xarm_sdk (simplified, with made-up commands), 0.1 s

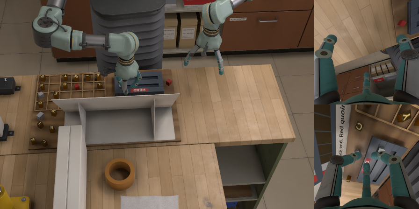R 467 -62 917, 0 -1 -100, -95 32 0, 28, tips 0 -22 146, 19 11 146, -18 10 146. L 443 261 990, 0 0 -100, 0 -100 0, 142, tips 0 82 147, 71 -41 147, -71 -41 147. Base. Camera 1572 -191 2214, -60 14 -78, 19 98 2
right.set_servo_cartesian([466.6, -62.5, 917.2, -180.0, -0.5, -108.9])
right.set_gripper_position(165)
right.move_thumb(0.0, -22.4, 146.4)
right.move_index(19.0, 10.6, 146.1)
right.move_middle(-18.4, 10.5, 146.4)
left.set_servo_cartesian([442.9, 261.0, 990.1, -180.0, 0.1, 0.0])
left.set_gripper_position(850)
left.move_thumb(0.0, 82.0, 146.6)
left.move_index(71.1, -41.0, 146.5)
left.move_middle(-71.1, -41.0, 146.5)
base.move(0.0, 0.0, 0.0)

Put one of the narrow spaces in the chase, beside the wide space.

right.set_servo_cartesian([492.8, -55.4, 908.6, -179.7, -0.2, -95.9])
right.set_gripper_position(181)
right.move_thumb(0.0, -23.2, 146.8)
right.move_index(19.4, 11.1, 146.1)
right.move_middle(-20.1, 11.5, 147.0)
left.set_servo_cartesian([443.1, 261.0, 989.9, -180.0, 0.1, 0.0])
base.move(0.2, 0.0, 0.0)
